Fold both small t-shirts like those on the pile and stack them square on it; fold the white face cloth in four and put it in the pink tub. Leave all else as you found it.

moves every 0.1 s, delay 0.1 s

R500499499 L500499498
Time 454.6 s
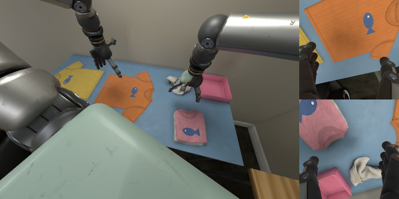C557 R543604331500600499417501556126t500425645i523574647m500574647r477574647e586511274 L442592363500600499582499443126t500576645i523426647m500426647r477426647e401485307 E535557

B498503503
B494512512
R499499498 B488524524
B482536536
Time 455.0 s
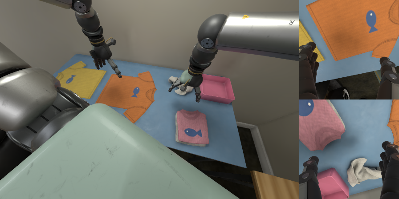C557 R542604332500600499417500556126t500425645i523574647m500574647r477574647e586510273 L441591363500600499582500443126t500576645i523426647m500426647r477426647e401485308 E535557

B477544544
B473550551
B471553555
B471553555
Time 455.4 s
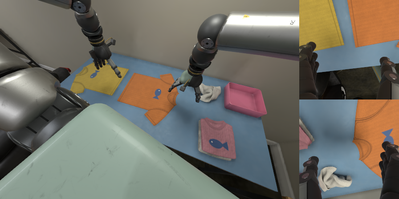C557 R543604331501600499417501556126t500425645i523574647m500574647r477574647e590510271 L441592363500600499582499443126t500576645i523426647m500426647r477426647e406485307 E535557

B472552553
L502498498 B475546547
B479539540
B484530532
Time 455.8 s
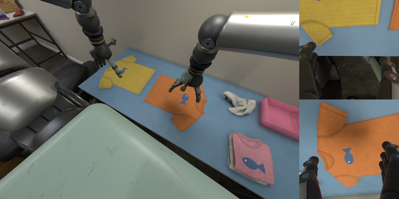C557 R544604331501600499417501556126t500425645i523574647m500574647r477574647e591510271 L442592363501600499582499443126t500576645i523426647m500426647r477426647e406485307 E535557

B491519520
B496508509
hold
hold
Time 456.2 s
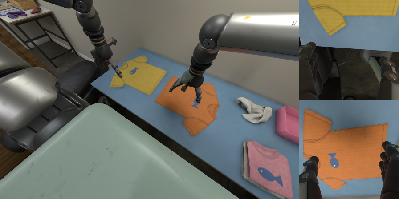C557 R544604331501600499417501556126t500425645i523574647m500574647r477574647e588511274 L443592363501600499582499443126t500576645i523426647m500426647r477426647e403485307 E535557

hold
hold
hold
hold
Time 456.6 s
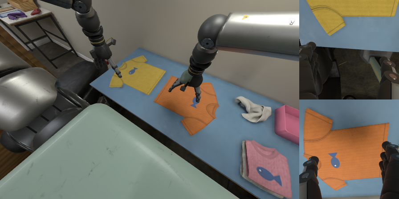C557 R543604331501600499417501556126t500425645i523574647m500574647r477574647e586511274 L442592363500600499582499443126t500576645i523426647m500426647r477426647e401485307 E535557

hold
hold
hold
E498499
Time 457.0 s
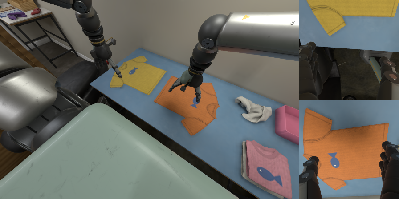C557 R543604331500600499417501556126t500425645i523574647m500574647r477574647e586511274 L442591363500600499582499443126t500576645i523426647m500426647r477426647e401485307 E535557

E481496
E452489
E419481
E397476
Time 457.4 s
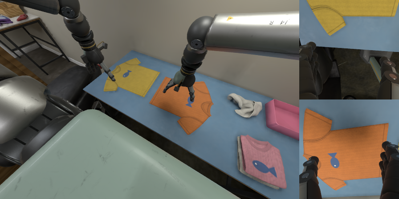C556 R532604335501600499412501547126t500425645i523574647m500574647r477574647e581511283 L428592356501600499588499453126t500576645i523426647m500426647r477426647e393485295 E528555

E394475
E412480
E444487
hold
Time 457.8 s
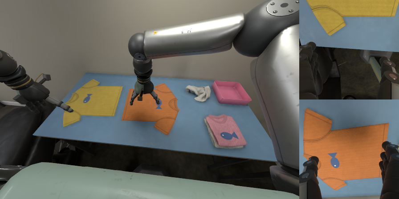C550 R487606339501600500400501506126t500425645i523574647m500574647r477574647e553513312 L383594314501600499600499494126t500576645i523426647m500426647r477426647e377487245 E504549

hold
hold
hold
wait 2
R504500502500493500500t500501500i500499500m500499500r500499500
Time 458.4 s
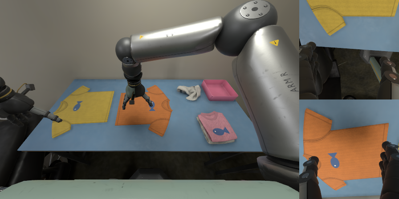C549 R480606338501600500400501500126t500425645i523574647m500574647r477574647e548513315 L379594307501600499600499500126t500576645i523426647m500426647r477426647e377487237 E500549

R507501506500486500500t500503502i500498501m500498501r500498501
R510503509500484500500t500513504i500493502m500493502r500493502
R512504511500484500500t500502500i500498500m500498500r500498500
R513504512500484501500t500502498i500497499m500497499r500497499
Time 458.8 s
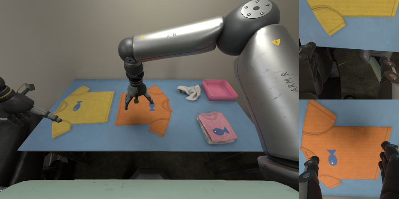C549 R483607341501600500401501483126t500428647i523571648m500571648r477571648e549513315 L379594307501600500600499500126t500576645i523426647m500426647r477426647e377487237 E500549

R515504514501484500500t500498497i500499498m500499498r500499498
R516505516501484500500t500501498i500497499m500497499r500497499
R517506517500484500500t500503500i500496500m500496500r500496500
R519507519500484500500t500504500i500495500m500495500r500495500
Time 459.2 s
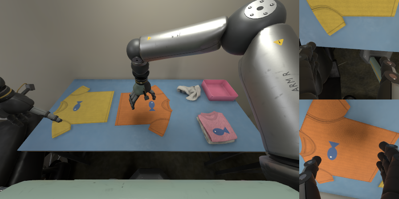C549 R488609347501600500409501460119t500431645i523567647m500567647r477567647e552512315 L379594307501600500600499500126t500576645i523426647m500426647r477426647e377487237 E500549

R519507520500483500500t500504500i500495500m500495500r500495500
R520507520500484500500i500495500m500495500r500495500e502500500
R520507521501484501500t500503500i500495500m500495500r500495500
R520507521501484501500i500496500m500496500r500496500
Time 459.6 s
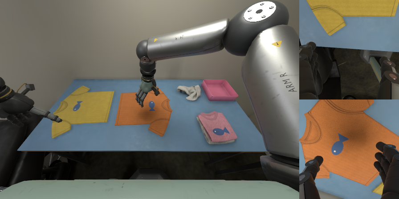C549 R496613356501600499421500438108t500435645i523561647m500561647r477561647e554513315 L379594307501600499600499500126t500576645i523426647m500426647r477426647e377487237 E500549

R522507521500483500500t500503500i500495500m500495500r500495500
R521507521500483500500t500503500
R520507521501484500500t500504499i500496500m500496500r500496500e501511505
R520507520501484500500t500504499i500496500m500496500r500496500e502514506
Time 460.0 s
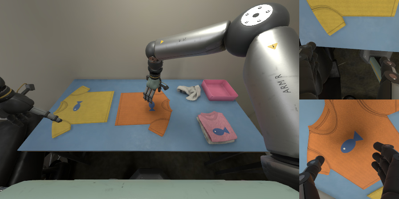C549 R505616366500600499439500420100t500438645i523556647m500556647r477556647e555514316 L378594307501600500600499500126t500576645i523426647m500426647r477426647e377487237 E500549

R520507520501484500500t500505500i500495500m500495500r500495500e502516506
R520507519500484500500t500504500e501515505
R518506517500484500500t500504500i500496500m500496500r500496500e499515505
R516505516501484500500t500504500i500496500m500496500r500496500e498515505
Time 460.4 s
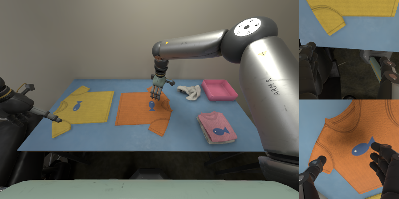C549 R513620375500600499460499408091t500442645i523551647m500551647r477551647e557520318 L378594307501600499600499500126t500576645i523426647m500426647r477426647e377487237 E500549

R515506515501484500500t500506500i500495500m500495500r500495500e497513504
R514504513501483500500i500496500m500496500r500496500e496512504
R513504511500483500500t500506500i500495500m500495500r500495500e495513504
R510503509500484500500e495512503
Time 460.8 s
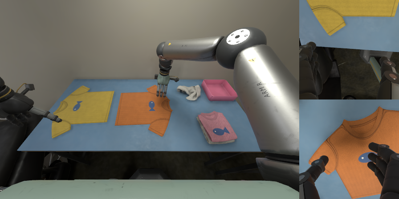C549 R519622382500600500485500401082t500447645i523547647m500547647r477547647e557525320 L378594307501600500600499500126t500576645i523426647m500426647r477426647e377487237 E500549

R507502506500486500500t500504500e495510502
R504500503501491500500t500504500e495507502
R502500500
Rt500501500i500499500m500499500r500499500
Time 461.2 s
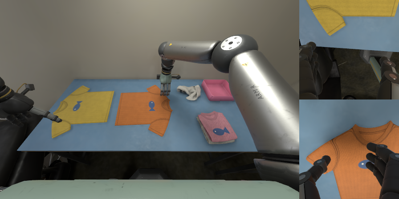C549 R522623386500600500505500400074t500452645i523544647m500544647r477544647e556529321 L378594307501600499600499500126t500576645i523426647m500426647r477426647e377487237 E500549

R501499498500500500500t500506500i500496500m500496500r500496500
Rt500501500i500499500m500499500r500499500
Rt500501500
Rt500501500 L500499499500499500500
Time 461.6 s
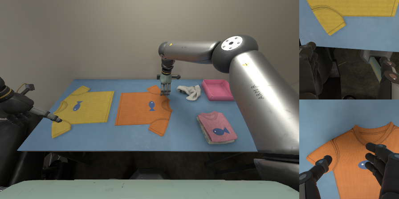C549 R522623386500600500506500400068t500455645i523542647m500542647r477542647e556529321 L378594307501600499600499500126t500576645i523426647m500426647r477426647e377487237 E500549

Rt500501500i500501500m500501500r500501500 L500500499501498499500
L498500500502496498500
L496501500502493497500
L495503501502490495500
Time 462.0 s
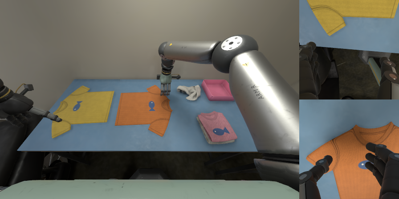C549 R522623386500600500505500400069t500455645i523542647m500542647r477542647e556529321 L378594307502600501600498503126t500576645i523426647m500426647r477426647e376488236 E500549

L495504502503488494500e485517493
L494506503504486493500e482522490
L494508503503484492500e482524491
L494510504503483491500e482527492
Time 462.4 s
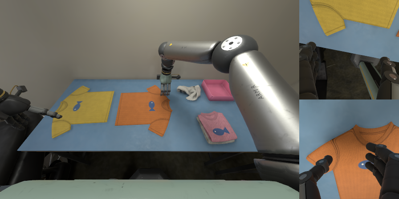C549 R522623386500600500505500400069t500456645i523542647m500542647r477542647e556529321 L375596308511599506597488521126t500576645i523426647m500426647r477426647e370495232 E500549

L496513506503481489500e481531492
L498515507502481488500e481534495
L500518509500481487500e480539498
L504521511499480485500e481542501
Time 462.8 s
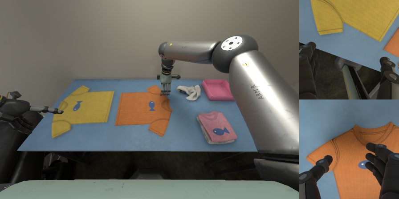C549 R523623386500600500505500400069t500456645i523542647m500542647r477542647e557529321 L373602312524596514584472546126t500576645i523426647m500426647r477426647e362508228 E500549

L508523514498480484500e484542506
L513526517497481484500e485546510
L518526520495482484500e487549515
L524525524493483483500e491547523
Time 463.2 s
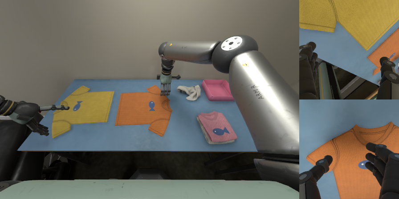C549 R523624386500600500505500400069t500456645i523542647m500542647r477542647e557529321 L377613318541589521558457569126t500576645i523426647m500426647r477426647e355527229 E500549

L530525527492485484500e494545528
L535524529490487485500
L540521531489489486500
L545518532488490487500e505535544
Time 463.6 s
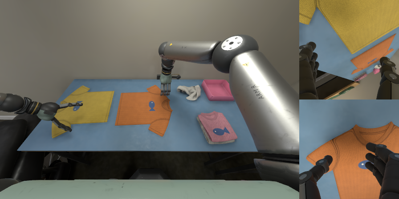C549 R523623386500600500505500400069t500456645i523542647m500542647r477542647e557529321 L390624331557579521528456585126t500576645i523426647m500426647r477426647e352546241 E500549

L548514534487491489500e510526548
L549508535487493493500e514519553
L551505534486495495500e519513557
L549501532487496498500e522505556
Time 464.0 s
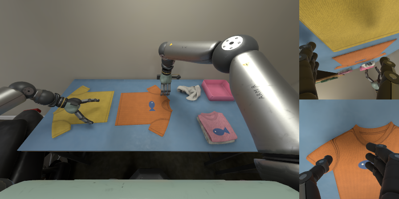C549 R523623386500600500505500400069t500456645i523542647m500542647r477542647e557529321 L410631345568572514510472595126t500576645i523426647m500426647r477426647e356559261 E500549

L548497532487496501500e527498555
L545496527488497504500e529491553
L543496523489498507500e533488549
L538498518491499510500e534484545
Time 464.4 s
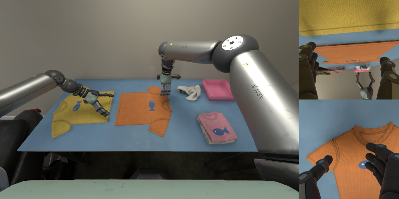C549 R523623386500600500505500400069t500456645i523542647m500542647r477542647e557528320 L431631359567574503505492600126t500576645i523426647m500426647r477426647e367558284 E500549

L533500513493500511500e534481540
L528499511494501513500e536478538
L522498511495501515500e539477535
L517495512497500516500e538476530
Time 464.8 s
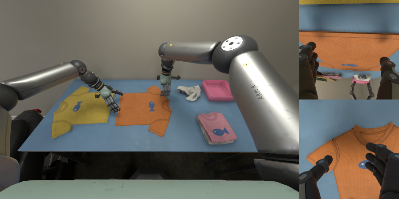C549 R522624385500600500505500400069t500456645i523542647m500542647r477542647e557529320 L445632365554584493505505600126t500576645i523426647m500426647r477426647e381550301 E500549

L512492513499499516500e536474524
L507491512500498515500e535475519
L504488513501498515500e535476516
L502486513502498514500e533478513
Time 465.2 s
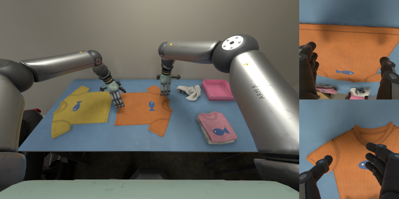C549 R522623385500600500505500400069t500456645i523542647m500542647r477542647e556528320 L449629371533594491502509600126t500576645i523426647m500426647r477426647e396539311 E500549

L500486512503497513500e531479510
L499486511503498512500e529482508
L498487509503498511500e526485506
L497489507503498510500e522489505
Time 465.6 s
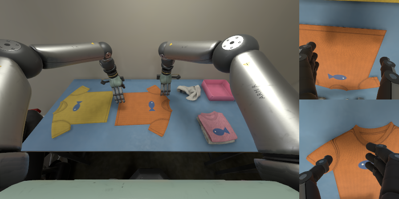C549 R522623385500600500505500400069t500456645i523542647m500542647r477542647e556528320 L449624377514599495498505600126t500576645i523426647m500426647r477426647e408529315 E500549

L497490506503499508500e520491504
L498491505502499506500e517493503
L499493503502499504500
L499496501501500503500
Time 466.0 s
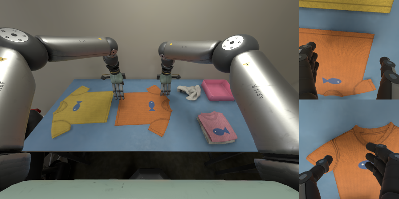C549 R522623385500600500505500400069t500456645i523542647m500542647r477542647e556528320 L447620381502600499495501600126t500576645i523426647m500426647r477426647e415524316 E500549

hold
hold
hold
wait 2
L501498497
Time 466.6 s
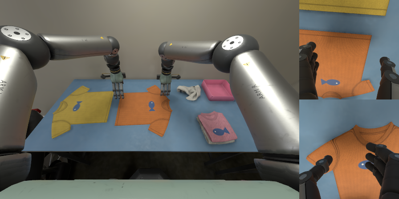C549 R522623385500600500505500400069t500456645i523542647m500542647r477542647e556528320 L447619382500600500495500600126t500576645i523426647m500426647r477426647e416523316 E500549

hold
hold
hold
R500501499 L500501498t500497500i500503500m500503500r500503500
R500503498 L500503498t500496502i500502501m500502501r500502501
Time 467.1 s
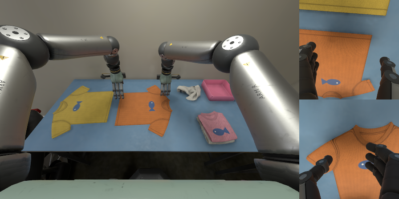C549 R522623385500600500505500400069t500456645i523542647m500542647r477542647e556528320 L447619381500600500495500600126t500576645i523426647m500426647r477426647e416523316 E500549

R501504498 L500505499t500486504i500507502m500507502r500507502
R501505499 L500506499t500498500i500502500m500502500r500502500
R501506499 L501507499t500498498i500503499m500503499r500503499
R500506498 L501508499t500500498i500503499m500503499r500503499
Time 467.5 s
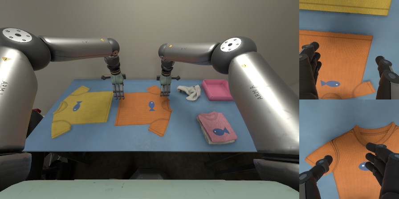C549 R522626385500600500505500400069t500456645i523542647m500542647r477542647e556530320 L447621381500600500495500600119t500568647i523431648m500431648r477431648e416524316 E500549

R501506498 L500509498
R501508498 L500510498t500497500i500505500m500505500r500505500
R501508498 L500510499t500494500
R500508499 L500511499t500496499i500505499m500505499r500505499
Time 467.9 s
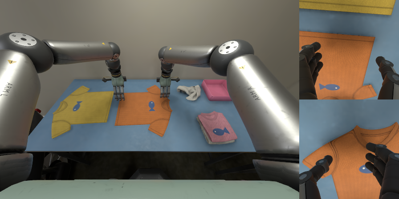C549 R522629385500600500505500400069t500456645i523542647m500542647r477542647e556532321 L447626381500600500495500600113t500567646i523436647m500436647r477436647e416527317 E500549

R500508499 L500511499t500494499
R500509498 L500510499t500492500i500505500m500505500r500505500
R501509498 L501510498t500491500i500505500m500505500r500505500
R501508498 L501510498t500492500i500507500m500507500r500507500
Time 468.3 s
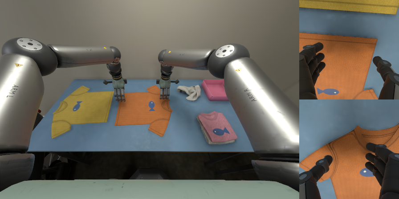C549 R522633385500600500505500400069t500456645i523542647m500542647r477542647e556534321 L447631381500600500495500600101t500559645i523441646m500441646r477441646e416530318 E500549

R501507499e496514502 L500509499t500493500
R501507499 L500509499t500494500i500506500m500506500r500506500
R501507498 L500509499t500494499i500506500m500506500r500506500
R500505498 L500508499t500494499i500506500m500506500r500506500
